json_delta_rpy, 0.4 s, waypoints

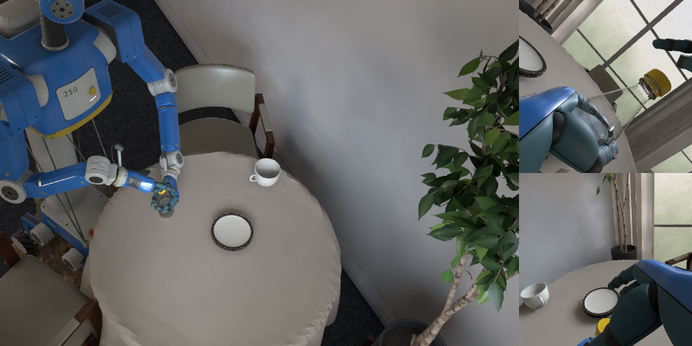R 468 5 970, 6 76 -65, 100 -3 6, 71, tips 15 -12 123, 15 105 124, 6 44 74. L 463 -16 837, -4 -100 1, -99 4 11, 3, tips 14 -37 120, 19 -59 121, 5 -50 115. Base. Camera 1209 -778 2402, -27 56 -78, 81 58 13

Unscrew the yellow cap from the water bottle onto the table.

{"right": {"position": {"x": 0.7, "y": 3.7, "z": 1.7}, "rotation": {"roll": -16.9, "pitch": 0.2, "yaw": 4.2}, "thumb": {"thumb_x": 0.1, "thumb_y": 0.0, "thumb_z": 0.1}, "index": {"index_x": 0.1, "index_y": 0.2, "index_z": -0.1}, "middle": {"middle_x": 0.0, "middle_y": 0.0, "middle_z": 0.1}}, "left": {"position": {"x": 10.0, "y": -1.0, "z": 0.7}, "rotation": {"roll": 0.5, "pitch": -1.4, "yaw": 17.5}, "grip": 0.00, "thumb": {"thumb_x": 6.9, "thumb_y": -34.9, "thumb_z": -18.0}, "index": {"index_x": 1.3, "index_y": 22.4, "index_z": -9.5}, "middle": {"middle_x": -0.1, "middle_y": 0.5, "middle_z": 0.8}}, "base": {"forward": -0.2, "left": 0.0, "turn_left": 0.0}}
